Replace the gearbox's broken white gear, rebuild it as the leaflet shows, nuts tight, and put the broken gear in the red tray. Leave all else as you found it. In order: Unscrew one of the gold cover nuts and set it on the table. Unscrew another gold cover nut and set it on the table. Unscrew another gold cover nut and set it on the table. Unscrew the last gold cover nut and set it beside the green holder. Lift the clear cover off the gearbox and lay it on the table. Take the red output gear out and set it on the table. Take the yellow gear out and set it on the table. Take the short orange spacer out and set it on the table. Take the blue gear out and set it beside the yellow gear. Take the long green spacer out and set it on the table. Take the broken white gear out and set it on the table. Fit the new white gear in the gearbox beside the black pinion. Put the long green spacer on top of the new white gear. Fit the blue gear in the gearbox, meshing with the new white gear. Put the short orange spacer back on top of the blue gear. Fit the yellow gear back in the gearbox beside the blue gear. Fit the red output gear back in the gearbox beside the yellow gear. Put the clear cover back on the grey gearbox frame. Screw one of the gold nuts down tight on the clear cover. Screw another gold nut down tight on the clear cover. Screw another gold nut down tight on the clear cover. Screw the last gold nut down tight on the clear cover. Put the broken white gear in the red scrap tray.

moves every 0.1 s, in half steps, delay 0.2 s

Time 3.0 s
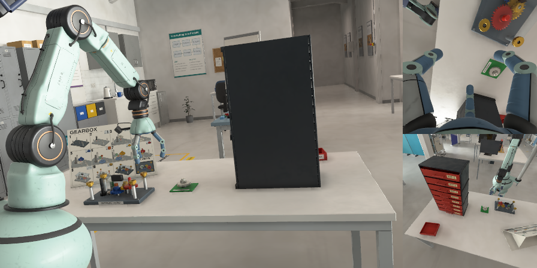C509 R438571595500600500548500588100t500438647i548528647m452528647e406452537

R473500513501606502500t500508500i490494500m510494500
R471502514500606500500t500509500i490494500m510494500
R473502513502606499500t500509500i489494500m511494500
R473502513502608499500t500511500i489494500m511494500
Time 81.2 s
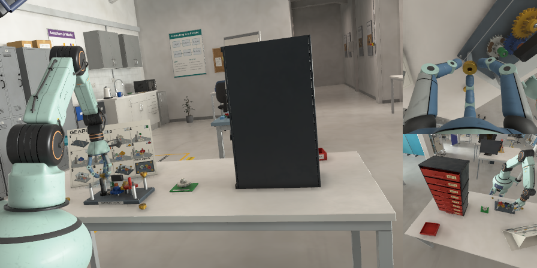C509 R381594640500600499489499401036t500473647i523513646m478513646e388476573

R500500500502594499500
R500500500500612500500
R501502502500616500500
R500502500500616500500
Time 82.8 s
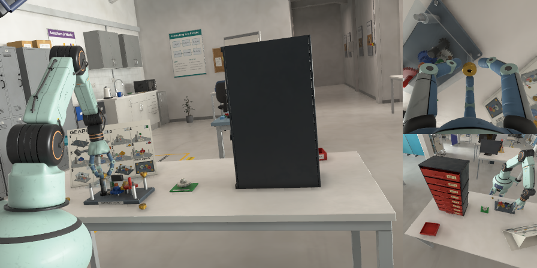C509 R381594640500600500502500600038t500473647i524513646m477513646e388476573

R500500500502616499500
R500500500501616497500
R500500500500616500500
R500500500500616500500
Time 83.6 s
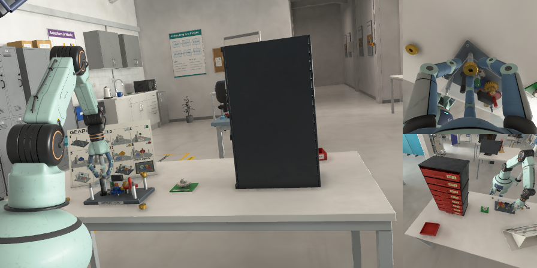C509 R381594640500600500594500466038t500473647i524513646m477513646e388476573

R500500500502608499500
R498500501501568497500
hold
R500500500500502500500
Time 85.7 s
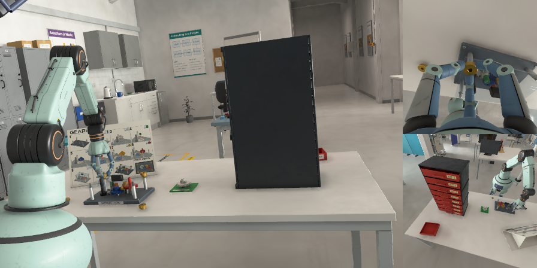C509 R381594640500600500592500462022t500482645i517510646m484509645e388476573

R500498500500384500500m517492491
R498500501498382501500
R498500501499384503500
R500498500499384503500
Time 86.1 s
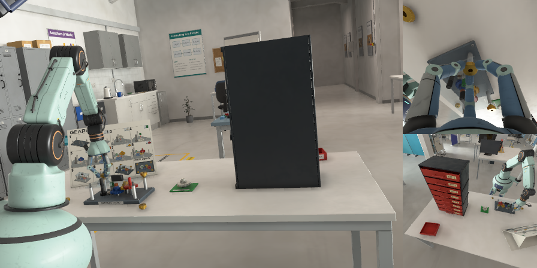C509 R381594640501600500588500548021t500482645i517510645m484509645e388476573

R500498500500384500500
R498500501500384500500
R497498499498384501500
R497498499498384501500
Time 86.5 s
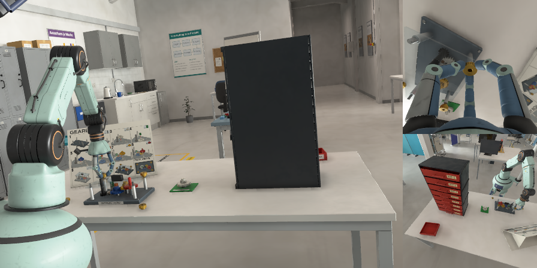C509 R381594640500600500517500599021t500482645i516510645m484508645e388476573

R498500501498384501500
R497498499498382501500
R497498499500382500500
R497500499500384500500
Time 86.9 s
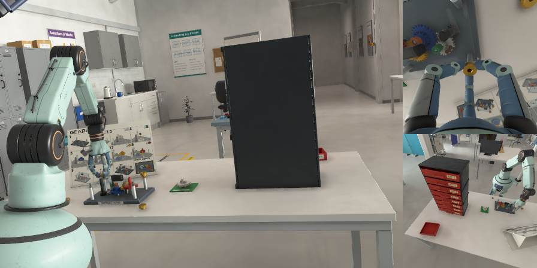C509 R381594640500600499435501576021t500481645i516509645m484508645e388476573

R499498498498384501500
R500498500498382501500
R497500499498384501500
R497498499498384501500
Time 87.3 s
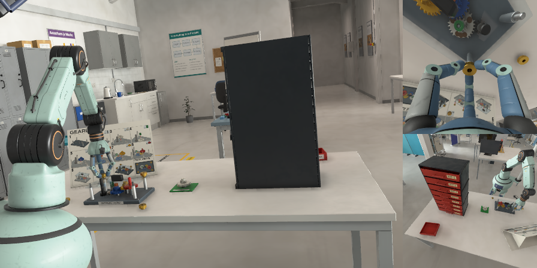C509 R381594640500600500401500485021t500481646i516509645m484508645e388476573

R500498500501384502500
R500500500501384502500
R499498498500392500500
R497498499500432500500
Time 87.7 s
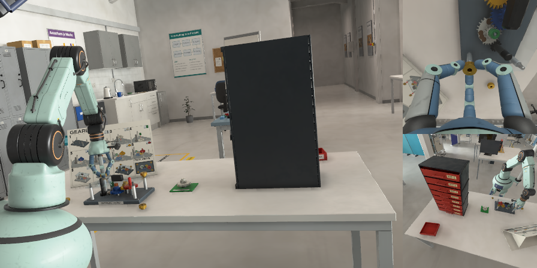C509 R381594640500600500440500420021t500481646i517509645m484508645e388476573

hold
hold
hold
Rt500507497i492496496m508497496
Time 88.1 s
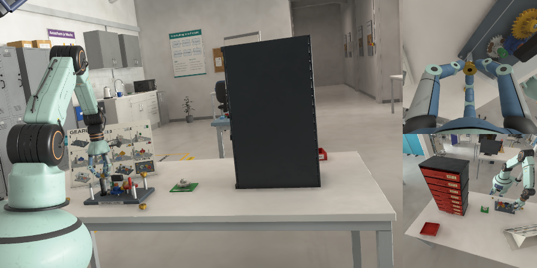C509 R381594640500600500488500401021t500481646i517508646m485508645e388476573

Rt500499500i499500500m500499500
Rt500498500i502501500m498501500
R500500500t500496500i503502500m496502500
Rt500496500i503502500m496502500
Ri502501500m497502500
Rt500498500i502502500m497502500
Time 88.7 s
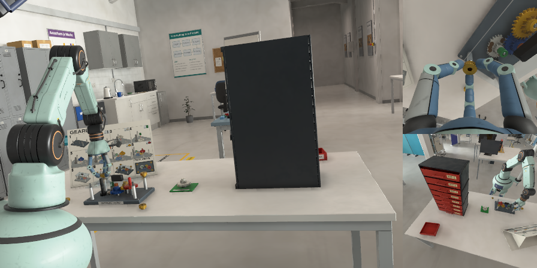C509 R381594640500600500488500401027t500478646i520510646m483509645e388475573

Rt500498500m497502501
R500500500500526500500m497502501
R500500500500574500500t500499501m498502501
R500500500500606500500i501501501
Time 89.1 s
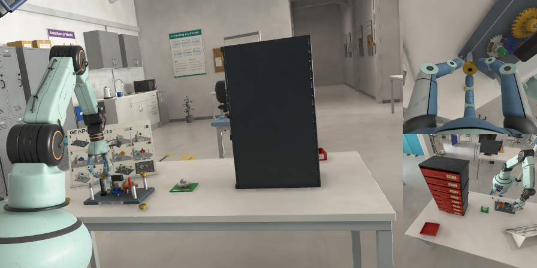C509 R381594640500600500480500402035t500474646i522512646m478512646e388476573

R500500500499614498500
R500500500499616498500
R500500500500618500500
R500500500502618499500
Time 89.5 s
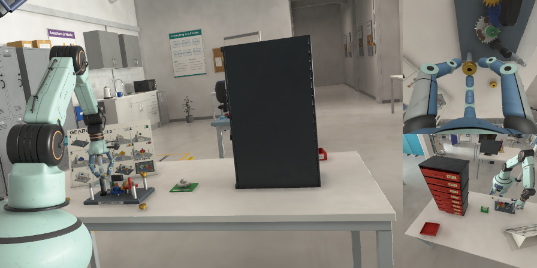C509 R381594640500600499420500440038t500473647i524513647m477513646e388476573

R500500500502616499500
R500500500500616500500
R500500500500618500500
R500500500500618500500
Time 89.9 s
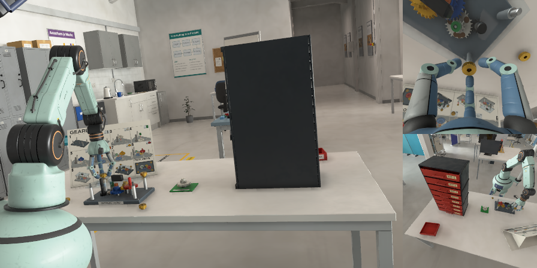C509 R381594640500600500403500524038t500473647i524513647m477513646e388475573

R500500500500616500500
R500500500499616498500
R500500500499616498500
R500500500502616499500
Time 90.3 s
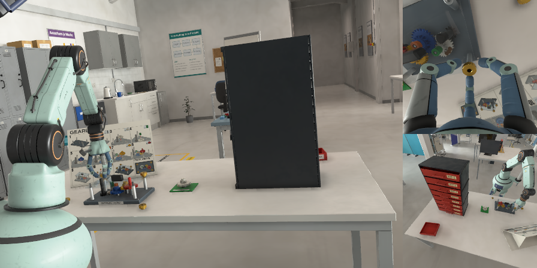C509 R381594640500600500459500591038t500473647i524513647m477513646e388476573

R500500500502614499500
R500500500500616500500
R500500500500618500500
R500500500502618499500
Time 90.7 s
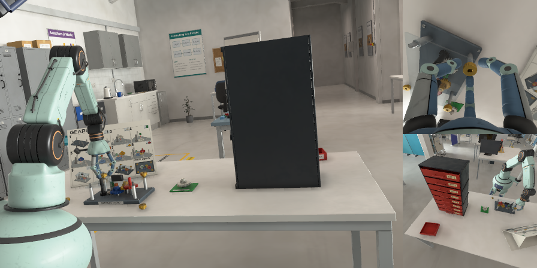C509 R381594640500600499544500590038t500473647i524513647m477513646e388476573

R500500500502616499500
R500500500500616500500
R500500500500616500500
R500500500501616497500
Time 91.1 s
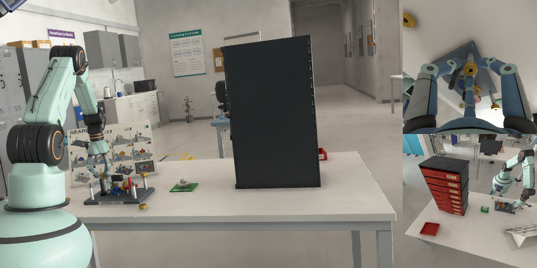C509 R381594640500600500598500521038t500473647i524513647m477513646e388476573

R500500500501616497500
R500500500500616500500
R500500500500616500500
R500500500502588499500
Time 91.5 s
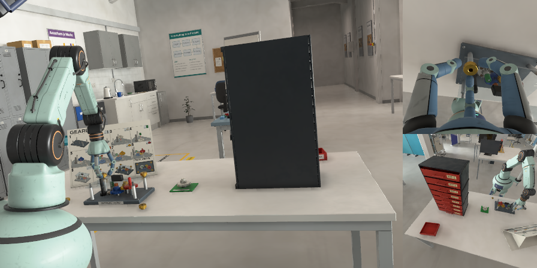C509 R381594640500600499570500429038t500473647i524513647m477513646e388476573

R500500500502542499500
hold
hold
Rt500506500i495497500m504498501
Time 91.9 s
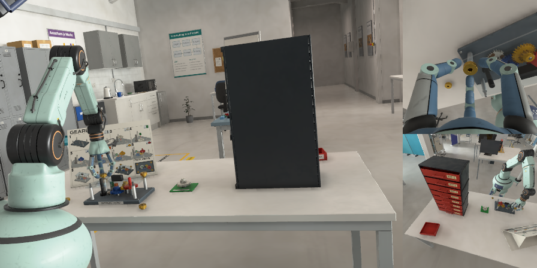C509 R381594640500600500536500407038t500473647i524513647m477513646e388476573

Rm504498501
Rt500506500i494497500m505497500
Rt500502499i497498499m503498499
Rt500507497i491495496m509495496
Rt500512495i485491492m515491492
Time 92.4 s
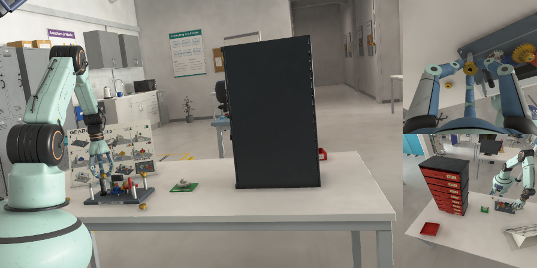C509 R381594640500600500536500407026t500480647i519511647m481511647e388476573

R500500500500492500500t500509497i489494495m510494495
R500498500498452501500t500509497i488493494m511494495
R500498500498408501500t500510496i487492493m512494494
R500500500500386500500i487491493
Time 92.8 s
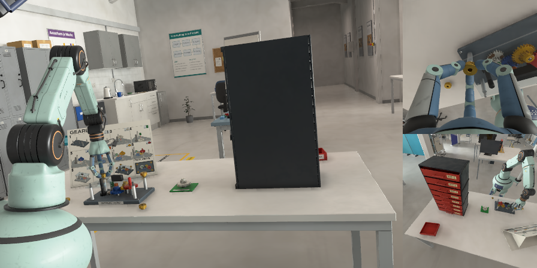C509 R381594640500600500543500410022t500482646i517510646m483509646e388476573

R499500498500382500500t500510495m513493493
R500498500498384501500i487490493m514493493
R500498500498386501500
R500498500501384502500
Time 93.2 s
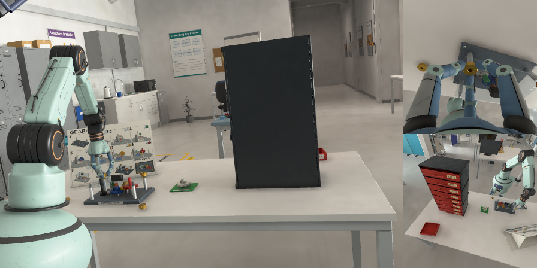C509 R381594640500600500593500463021t500482646i516510646m484509646e388476573

R498498501501384502500t500510495i486490492
R498500501498382501500t500511495
R498500501498384501500m515492492
R498498501500384500500i486489492
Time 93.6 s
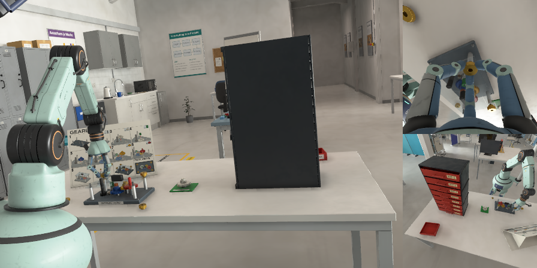C509 R381594640500600500582500558021t500483646i516510646m483509646e388476573

R498498501500382500500
R497500499498384501500
R497500499498384501500
R497498499498384501500i488489493m515494493
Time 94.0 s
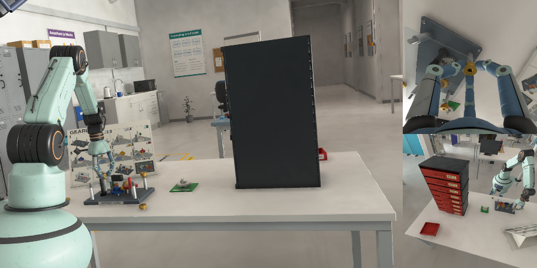C509 R381594640501600500506500600021t500482646i515510646m483509646e388476573

R497498499498382501500
R497500499499384503500
R497500499499384503500t500511495i489490493
R497498499500384500500
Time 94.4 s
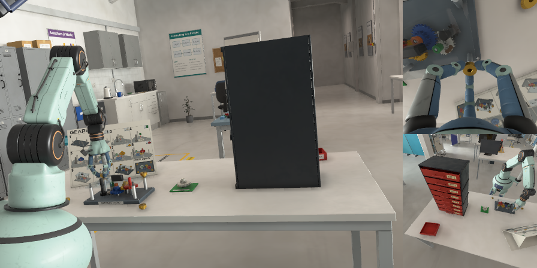C509 R381594640500600500426501567021t500482646i515510646m483509646e388476573

R497498499500384500500t500510495i490491494m514495494
R499498498498384501500
R499498498498382501500
R499498498500382500500t500513494i486491492m513493493
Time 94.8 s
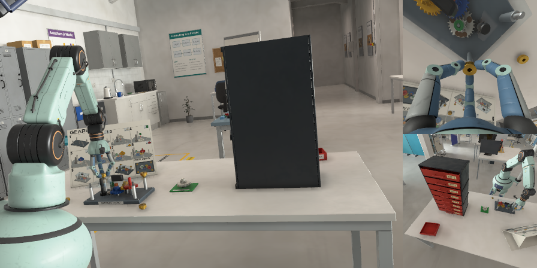C509 R381594640500600500401500485021t500481646i517509646m484509646e388476573

R499496498500382500500i484491491m514492492
R499496498498384501500t500514494m514491492
R500496500498394501500i483490491
R500498500500432500500
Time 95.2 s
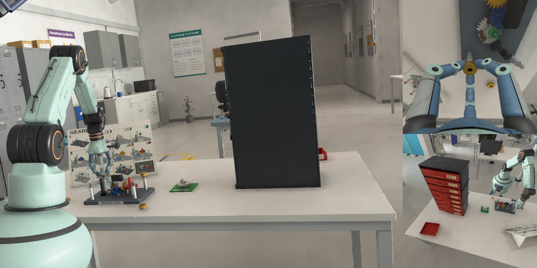C509 R381593640500600500441500420021t500482646i517508646m485509646e388475573

Ri484490491
Rt500511495i487492493m511493494
Rt500508496i490494495m508495496
R500498500i491494496m507495497
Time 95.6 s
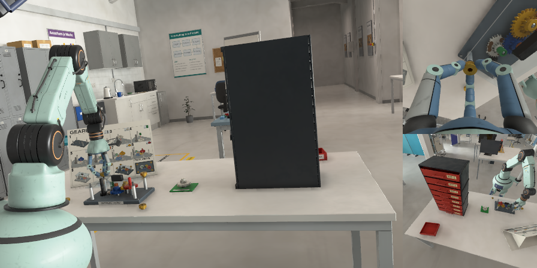C509 R380593640501600500488500401021t500482646i517509646m485509646e388475573

R502492499
R498486501500506500500t500509496i489494495m509494496
R487482510500536500500
R471480519500570500500
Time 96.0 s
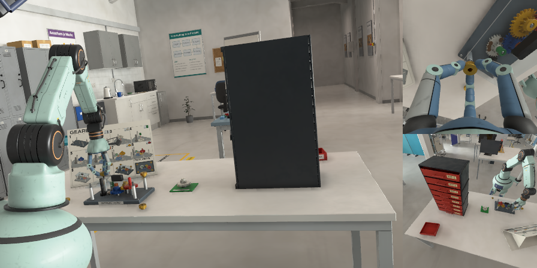C509 R381592640501600500487500401022t500482646i517509647m484509646e388475572

R461484525500590500500t500509496i488492494m510494495
R457492529500598500500t500510495i487492493m511493494
R457502529500600500500t500512495i486491492m513492493
R456512528502600499500i485491492
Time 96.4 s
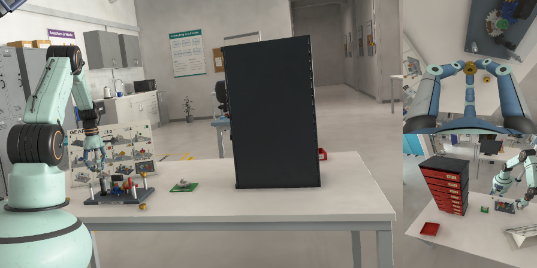C509 R374588644500600499438500422022t500482646i517509646m484509646e385475573

R461524525502600499500t500512494m514491492
R466536522500602500500
R477544516500600500500t500512495m513492493
R484550512502600499500
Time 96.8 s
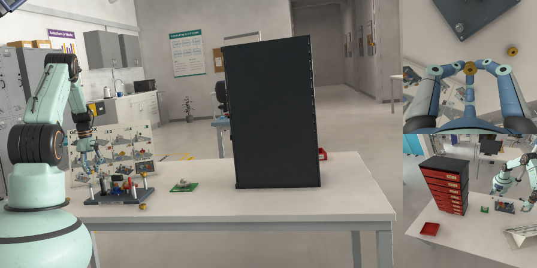C509 R364593650500600499400500497021t500482646i517509646m484509646e379483579

R490552506502600499500t500512494i484490491m514491492
R493552504502598499500t500512494i485491492m513492493
R497552502502596499500t500511495i486492493m512492494
R498550501500588500500i487492493m511492494
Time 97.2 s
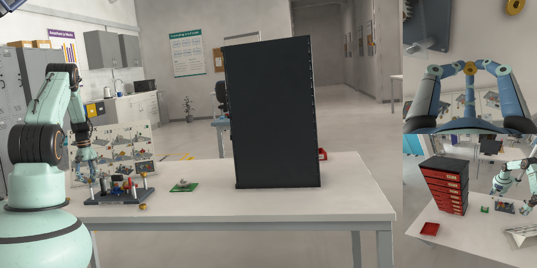C509 R361604652501600499425501566021t500482646i517509646m484509646e377491583

R500536500501554502500
R500524500
R499512498t500509496i489493494m509494495
R500504500t500507497i491494496m507496497
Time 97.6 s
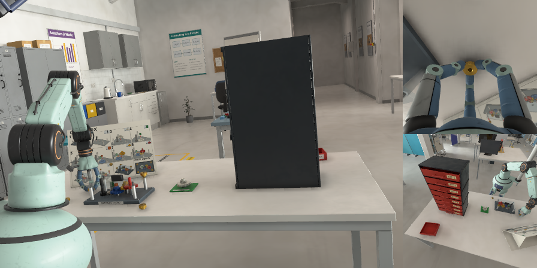C509 R361612652500600499459501591021t500482646i517509646m484509646e377495586

Ri491493495m508495496
Rt500510496i488492494m511493495
Rt500512495i486491493m513492494
Rt500513494i485491492m514492493
Rt500509496i489493495m510494495
Rt500503499i496498499m503498499
Rt500499500i501500500m499501500
Rt500497500i503501500m497502500
Rt500495500i504502500m496502500
R500502500t500491500i507504500m493504500
Rt500494500i505504500
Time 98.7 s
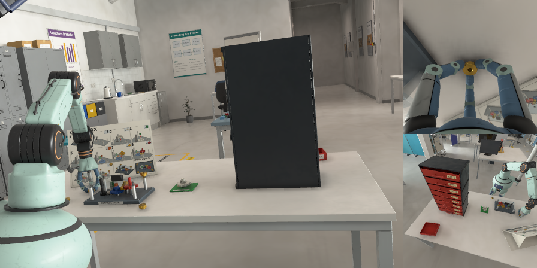C509 R361613652500600500459500591025t500480646i518510647m482510646e377496586

Ri504503500
R500498500
R500490500
R500480500499506498500i499500500
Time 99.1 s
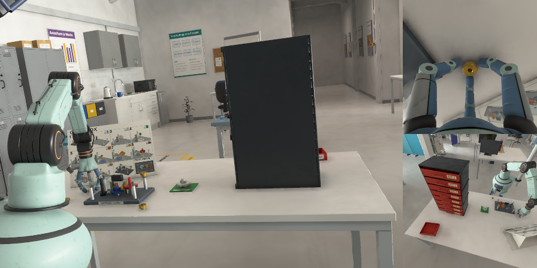C509 R361613652500600500459500591039t500472646i524514646m476514646e377496586

R503460498499534498500i499500500
R508444498500566500500
R521436493502586499500
R534436487502596499500
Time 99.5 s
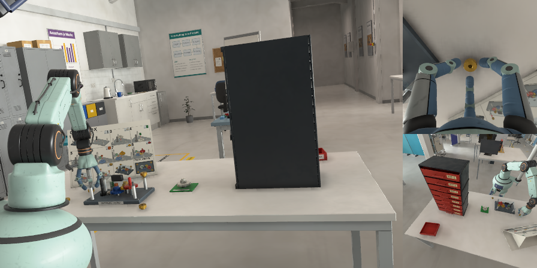C509 R362607652500600499476501597040t500472646i524514646m476514646e378491583

R547442482500600500500
R559452478498600501500
R564466475500600500500
R570476474499600498500
